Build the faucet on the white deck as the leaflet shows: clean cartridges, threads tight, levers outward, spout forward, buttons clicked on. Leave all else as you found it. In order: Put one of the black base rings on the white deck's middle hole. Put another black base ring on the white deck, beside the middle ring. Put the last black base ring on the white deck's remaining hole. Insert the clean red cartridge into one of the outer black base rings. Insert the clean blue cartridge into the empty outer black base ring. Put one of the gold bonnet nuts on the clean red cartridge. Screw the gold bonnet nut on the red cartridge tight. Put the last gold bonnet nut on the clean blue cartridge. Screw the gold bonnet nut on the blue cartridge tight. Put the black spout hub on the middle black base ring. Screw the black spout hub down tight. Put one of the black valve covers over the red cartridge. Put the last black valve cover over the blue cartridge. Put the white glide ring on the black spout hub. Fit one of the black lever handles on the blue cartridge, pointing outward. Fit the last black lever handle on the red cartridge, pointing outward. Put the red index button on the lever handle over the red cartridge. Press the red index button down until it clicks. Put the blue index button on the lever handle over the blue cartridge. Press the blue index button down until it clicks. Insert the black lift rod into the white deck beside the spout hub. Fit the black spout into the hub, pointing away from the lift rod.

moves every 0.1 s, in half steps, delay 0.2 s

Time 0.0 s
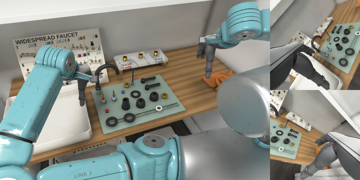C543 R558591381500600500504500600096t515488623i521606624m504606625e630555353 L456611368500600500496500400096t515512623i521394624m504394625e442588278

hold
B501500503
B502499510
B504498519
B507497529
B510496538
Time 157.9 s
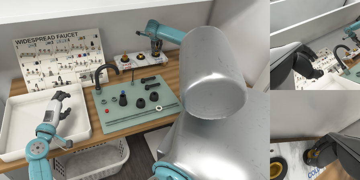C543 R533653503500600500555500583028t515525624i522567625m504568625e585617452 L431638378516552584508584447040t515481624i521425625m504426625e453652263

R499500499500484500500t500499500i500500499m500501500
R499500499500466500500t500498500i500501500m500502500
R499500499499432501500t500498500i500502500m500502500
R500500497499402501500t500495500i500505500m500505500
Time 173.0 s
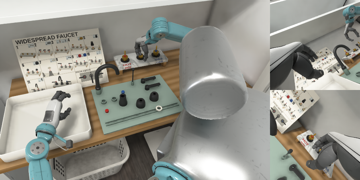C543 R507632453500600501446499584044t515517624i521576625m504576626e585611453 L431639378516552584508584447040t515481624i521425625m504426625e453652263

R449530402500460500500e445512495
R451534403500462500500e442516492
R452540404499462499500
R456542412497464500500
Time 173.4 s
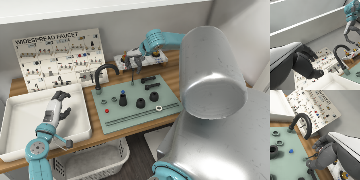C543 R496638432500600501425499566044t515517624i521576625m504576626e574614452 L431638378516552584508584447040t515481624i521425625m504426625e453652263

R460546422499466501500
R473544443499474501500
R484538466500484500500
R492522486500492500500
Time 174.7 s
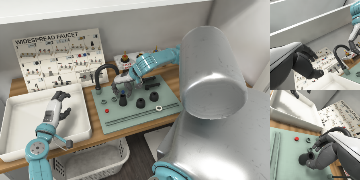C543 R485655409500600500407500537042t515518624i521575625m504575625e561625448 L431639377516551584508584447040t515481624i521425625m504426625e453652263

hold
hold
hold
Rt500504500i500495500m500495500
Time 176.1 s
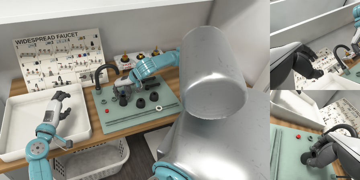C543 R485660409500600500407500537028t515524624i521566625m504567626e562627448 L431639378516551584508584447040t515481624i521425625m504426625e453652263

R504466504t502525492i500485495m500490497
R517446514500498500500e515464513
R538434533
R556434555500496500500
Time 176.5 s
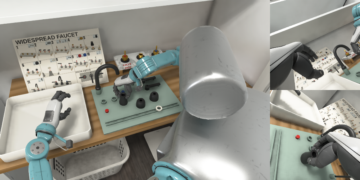C543 R485657409500600500407500537025t515526624i521565625m504566625e562625448 L431639378516551584508584447040t515481624i521425625m504426625e453652263

R564444572500494500500
R565456582500494500500
R561464589500494500500
R555470597500494500500
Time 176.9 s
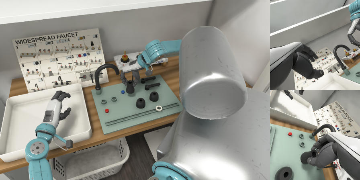C543 R495644420500600500406500534024t515526624i522565625m504566625e576617452 L431638378516551584508584447040t515481624i521425625m504426625e453652263

R549474603500494500500
R542478607
R534482609500496500500
R524486611501494499500
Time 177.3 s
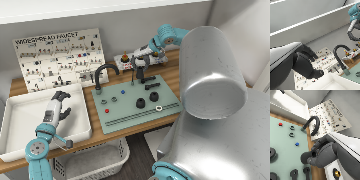C543 R507638439500600500404500530024t515526624i522565625m504566625e597613451 L431639378516551584508584447040t515481624i521425625m504426625e453652263

R517488612501494499500
R508492615500494500500e487498504
R500498615500494500500e469498508
R491504612501494499500
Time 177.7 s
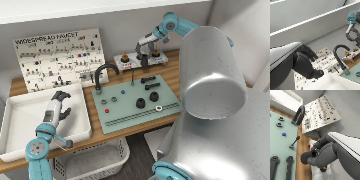C543 R513634463500600500403500526024t515526624i522565625m504566625e603612450 L431639378516551584508584447040t515481624i521425625m504426625e453652263

R483512603501494499500
R482520585503496500500
R484526558503498500500
R488522531
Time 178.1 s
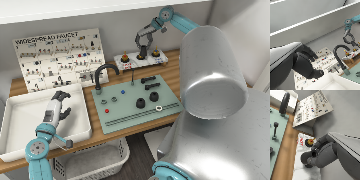C543 R512635486500600499402500522024t515526624i522565625m504566625e594612452 L431639378516552584508584447040t515481624i521425625m504426625e453652263

R494512511
hold
hold
hold
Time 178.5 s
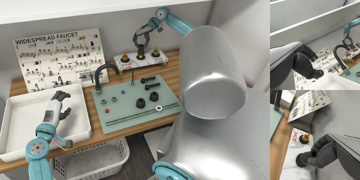C543 R509639494500600500402500521024t515526624i522565625m504566625e588613453 L431639378516552584508584447040t515481624i521425625m504426625e453652263

R499502499503500500500
R499506499506500500500
R500510500
R500516500
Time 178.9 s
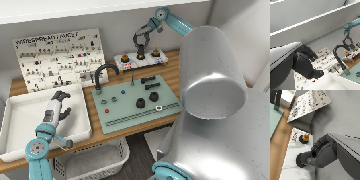C543 R509639494500600500402500521024t515526624i522565625m504566625e588614453 L431639378516552584508584447040t515481624i521425625m504426625e453652263

R500522500
R500524500
R500514500
hold
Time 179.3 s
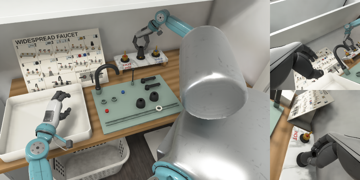C543 R509643494500600503402499521024t515526624i522565625m504566625e590615452 L431639378516552584508584447040t515481624i521425625m504426625e453652263

R500502500
hold
R500502500500502500500
R500502500500518500500t502523493i498485496m501491496
R499502501500540500500
R499502501499568499500t503522493i498486495
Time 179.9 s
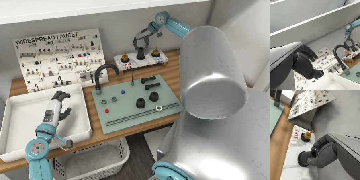C543 R509645494500600503402499521024t515526624i522565625m504566625e590615452 L431639378516551584508584447040t515481624i521425625m504426625e453652263

R499502501499590499500i499486496
R499502501500606500500t503521494
R499502501501614499500i499487496m501491497e456496504
R499502504501616499500
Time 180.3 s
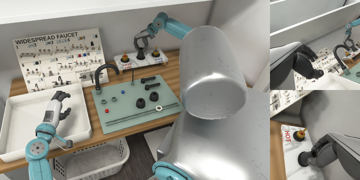C543 R509645495502600502421500561025t515526624i521565625m504566625e592615452 L431639378516551584508584447040t515481624i521425625m504426625e453652263

R499502504500616500500
R500502503500608500500
R501502501501598499500
R500502500501564499500
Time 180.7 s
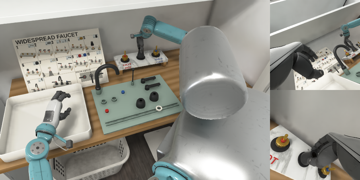C543 R509645495502600500491500600025t515525624i520565625m504566625e579615453 L431639377516551584508584447040t515481624i521425625m504426625e453652263

R499502499500528497500
hold
hold
R500500497500498503500t502518495i500489496m500493497
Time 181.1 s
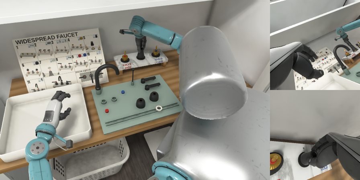C543 R509645496502600500538499593025t515525624i520565625m504566625e566615451 L431639378516552584508584447040t515481624i521425625m504426625e453652263

R500500497500496503500t501508499i500495499m500497499
R500500497500484503500t500499500i499500500m501500500
R500500497500468503500t500499500i499501500m500501500e538498508
R500500497500438503500t499498500i500501500m500501500
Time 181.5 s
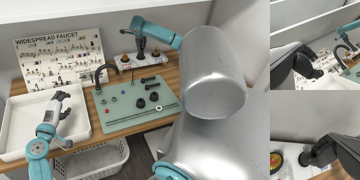C543 R509645495502600500537500593026t516525624i521566625m504566625e566615451 L431639378516552584508584447040t515481624i521425625m504426625e453652263

R500500497499410501500t499498500i500501500m500502500
R501500496499394501500t499495500i500504500m500505500
R501500496499392501500i501505500m500506500
R501500499500392500500t500498500m500504499e568494495
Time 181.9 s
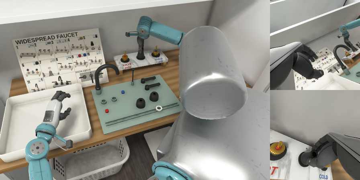C543 R509645495501600500495500600031t515523624i520569626m504569626e578615452 L431639378516551584508584447040t515481624i521425625m504426625e453652263

R503500500500392500500m500501500
R504496501499392501500m500499500
R503498503499392501500
R503500503500392503500
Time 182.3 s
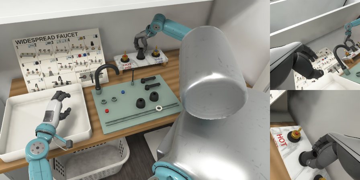C543 R509645494501600500426501567039t515520624i521574626m504574625e592615452 L431638377516551584508584447040t515481624i521425625m504426625e453652263

R501500501500394503500
R501500501500406500500
R500500500501418499500
R501500499501444499500
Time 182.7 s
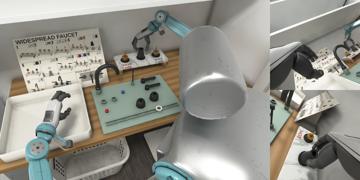C543 R510645495500600500400500496039t515520624i521574626m504573626e584615453 L431639378516552584508584447040t515481624i521425625m504426625e453652263

R501500499501474499500
R501500501501494499500
R501500501
Ri500498500m500499500
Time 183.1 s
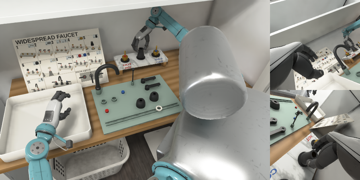C543 R510644494500600500410500456039t515520624i521574626m504573626e568610451 L431639377516552584508584447040t515481624i521425625m504426625e453652263

Rt500505500i500494500m500495500
Ri500494500m500495500
Rt500505500i500493500m500494500
Rt500504500i500493500m500494500
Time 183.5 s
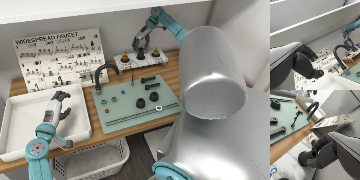C543 R510644494500600500410500456033t515522624i521570626m504570626e568610451 L431639378516551584508584447040t515481624i521425625m504426625e453652263

Rt500501500i500497500m500499500
Rt501509498i500493498m500498499
Rt501518495i499488496m500495497
Rt502522493i499485494m500493496
R501502501500512500500t501518495i499487496m500494498
R500500503500532500500t501519495i499486496m501493498
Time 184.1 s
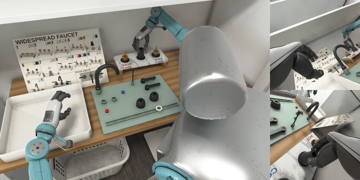C543 R510644494500600500410500456026t515526624i521566626m504567625e568610451 L431639377516551584508584447040t515481624i521425625m504426625e453652263

R500500503500558500500t501520494i499486496e580522508
R499500501500582500500
R500502500501598501500i499485495
R499502501500606503500
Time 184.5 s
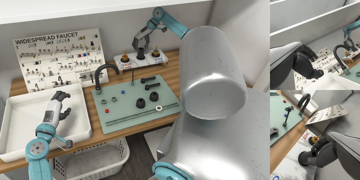C543 R510644494501600500401501484025t516527624i522566626m504567625e577614453 L431639377516551584508584447040t515481624i521425625m504426625e453652263

R499502501500608503500
R499502501499608501500
R499502501500606500500
R499502501500606500500
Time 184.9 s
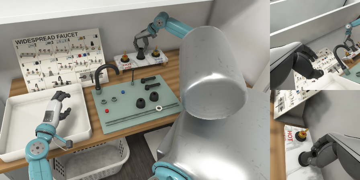C543 R509645494500600500417500556025t515527624i522565625m504567625e592615452 L431639377516551584508584447040t515481624i521425625m504426625e453652263

R499500501501608501500e442496503
R500500503500608500500
R500500503500602500500
R500500503500594500500t503513497i498490497m500494498
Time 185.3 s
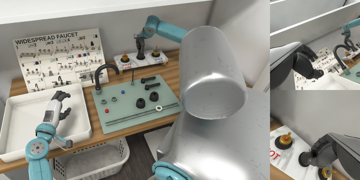C543 R509645495500600500479500598025t514527624i522565625m504567625e585615453 L431639378516552584508584447040t515481624i521425625m504426625e453652263

R500500500501570499500
R501500499501534499500
Rt502515496
Rt502517495i499488496
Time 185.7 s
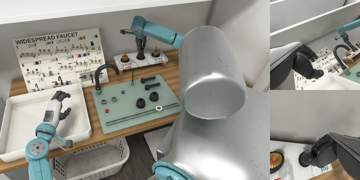C543 R509645495500600500537500593026t515526624i522566625m504567625e568615451 L431639378516552584508584447040t515481624i521425625m504426625e453652263

Rt502519494i499486495m500493497
Rt501510498i499493498m500496499
Rt500499500i500500501m501500500
R499500499499490501500t500499500i500501500m500501500
R499500499499476501500t500498500i500501500m500502500
R501502499500452500500t500498500i500501499m500502500
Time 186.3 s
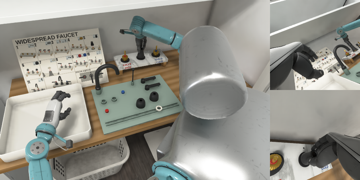C543 R509645495500600501538499592026t516526624i522566625m504567625e567615451 L431639378516552584508584447040t515481624i521425625m504426625e453652263

R500502497500422500500t500497500i500502500m500503500e576498510
R500500497500400500500t500496500i500505500m500504500
R503498497500392500500
R503500497499390501500t499498500i499503500
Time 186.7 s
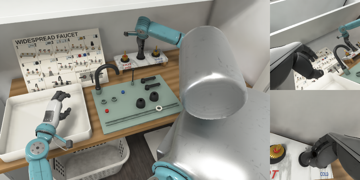C543 R509645495500600500505500600032t516523624i522569626m504571626e576615452 L431639378516551584508584447040t515481624i521425625m504426625e453652263

R501500499499390501500
R503498500499392501500
R503498500499396501500
R501498501500396503500
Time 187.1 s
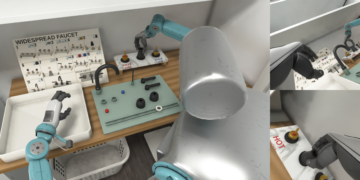C543 R509645494501600500433501574038t515520624i521573626m504574626e591615452 L431638378516551584508584447040t515481624i521425625m504426625e453652263

R501500501501394501500
R501500501501398501500
R500500500500410500500
R500500500501426499500
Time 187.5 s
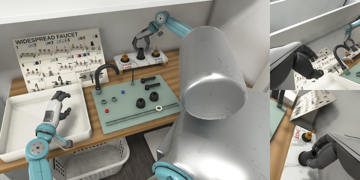C543 R510645494500600500400500508039t515520624i521573626m504574626e587616453 L431639378516552584508584447040t515481624i521425625m504426625e453652263

R500500500501456499500
R503500500501484499500
hold
hold
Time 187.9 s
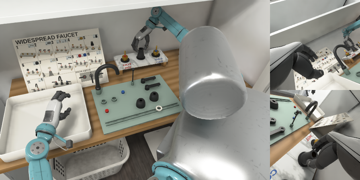C543 R509645494499600500410499457039t515520624i521573626m504574626e569611452 L431639378516552584508584447040t515481624i521425625m504426625e453652263

Rt500503501i500496500m500496500
Rt500505501i500494500m500494500
Rt500505500i500494500m500494500
Rt500507500i500494500m500494500
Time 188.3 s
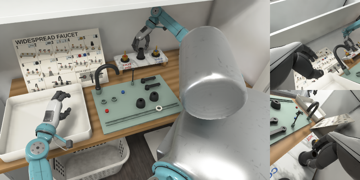C543 R510645494500600500410500456037t515520624i521572626m504573626e568611452 L431639378516551584508584447040t515481624i521425625m504426625e453652263

Rt500506499i500498499m500499499
Ri500496499m500497499
Rt501513497i500491498m500495498
Rt502520494i500485496m500491497
